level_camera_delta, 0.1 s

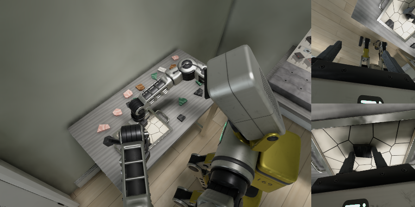R -81 934 495, 0 100 0, 63 0 78, 48. L -62 685 230, 0 100 0, 46 0 89, 110. Base. Camera 1766, 0 82 58, 100 0 0

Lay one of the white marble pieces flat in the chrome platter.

R500494500500500500508 L500500500 B500500500
